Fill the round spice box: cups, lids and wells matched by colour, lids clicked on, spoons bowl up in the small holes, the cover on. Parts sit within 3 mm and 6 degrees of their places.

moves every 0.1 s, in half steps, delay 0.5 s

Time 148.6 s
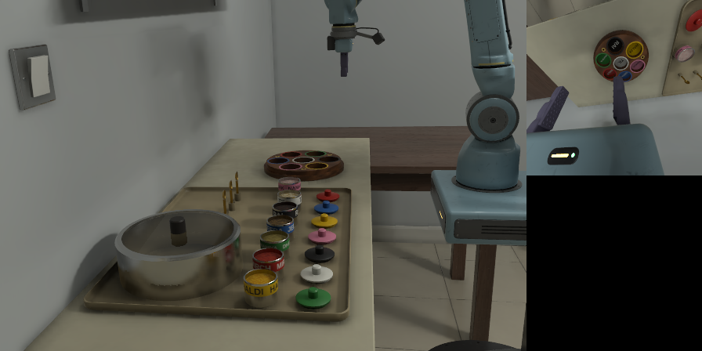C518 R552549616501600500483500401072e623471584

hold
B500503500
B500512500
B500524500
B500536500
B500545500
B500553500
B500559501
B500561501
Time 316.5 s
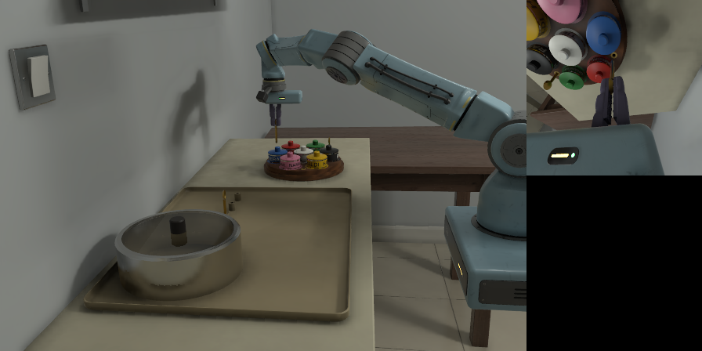C518 R505586631500600499401500515004e548531561

hold
hold
hold
hold
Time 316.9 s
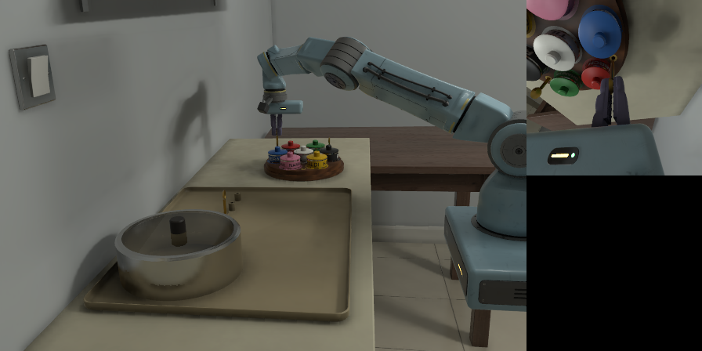C518 R505592632500600500401500515004e547535562

R500504502
R498508502
R498514502
R500516500
R500516500
R500512500
hold
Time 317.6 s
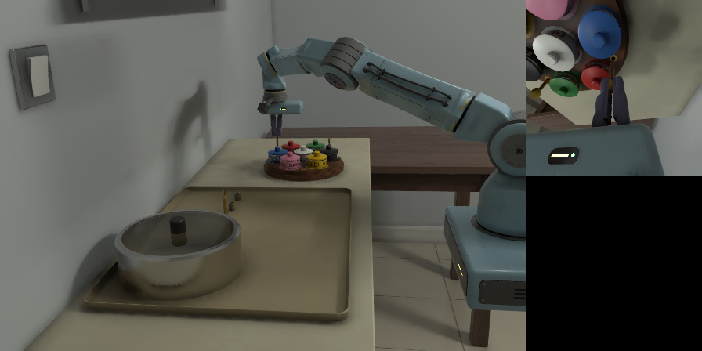C518 R505592633500600500401500515004e547535562

hold
hold
R500508500
R500516500
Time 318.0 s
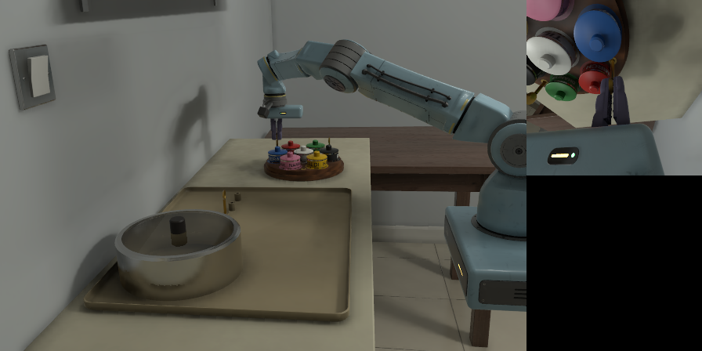C518 R505596633500600500401500515004e546536563

R500518500
R500512500
R500506500
hold
hold
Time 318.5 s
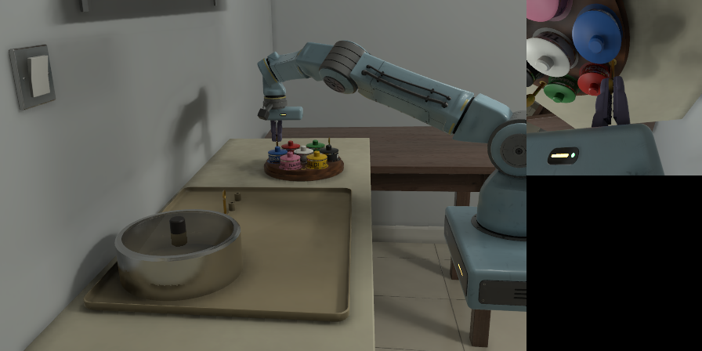C518 R505597633500600500401500515004e546537563

R500500500500500500512
hold
hold
hold
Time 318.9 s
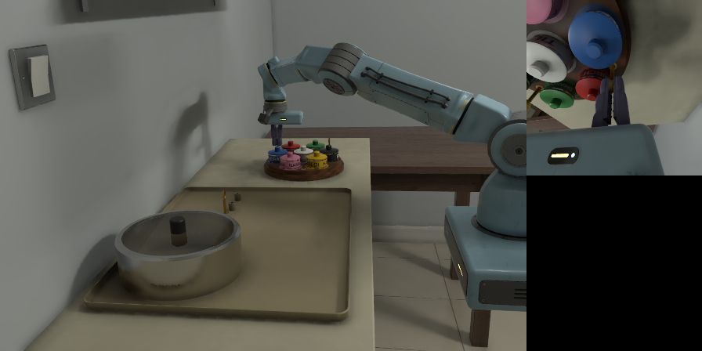C518 R505600633500600500401500515004e545538563

R500498500
R498488500
R496474498
R493458484
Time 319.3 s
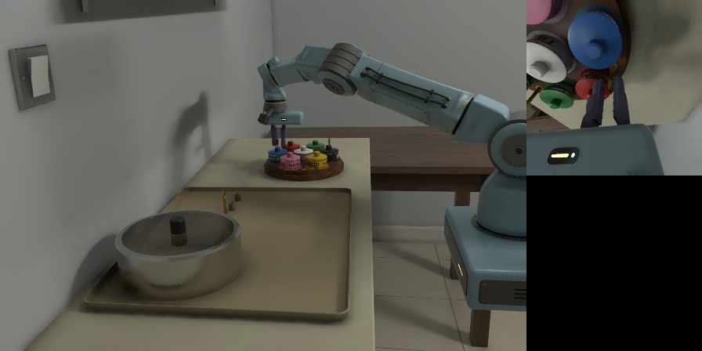C518 R505600633500600500401500515018e545538563

R490448467
R479462435e482462437
R472486410
R466500394
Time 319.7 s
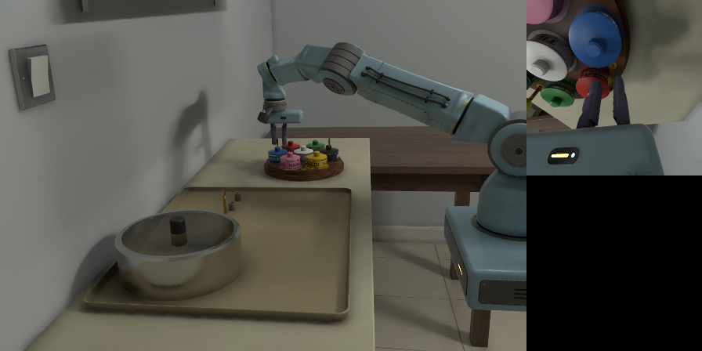C518 R505598633500600500401500515018e546538563

R471502396
R471502398
R469504396
R469502396e488486417
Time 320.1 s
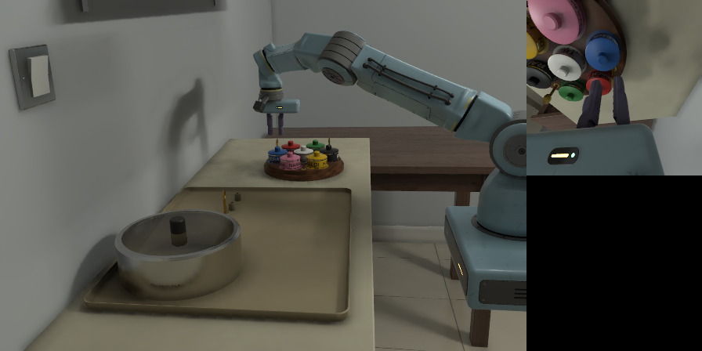C518 R501590623500600500401500515018e544531556

R469502398e490490418
R469502398e494490422
R469504398498500500500e497494426
R469504398
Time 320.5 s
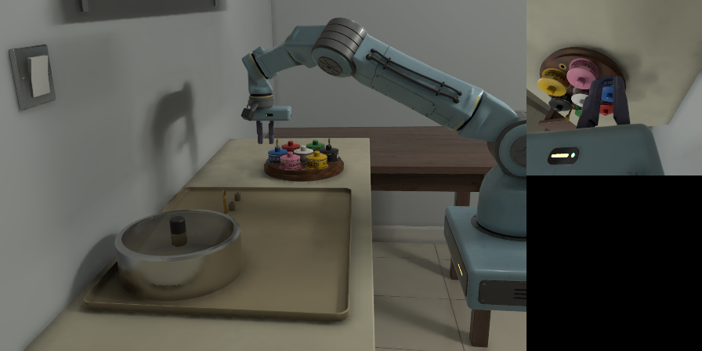C518 R495590600500600501401500515018e540523536

R471504398
R471502396
R469502398
R469502396
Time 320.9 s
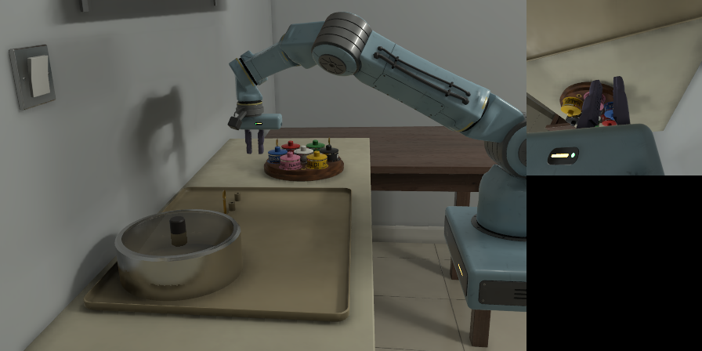C518 R488590578500600501401500515018e538520518

R471502398500500498500e504512438
R471502408e502516444
R474504420
R482502437
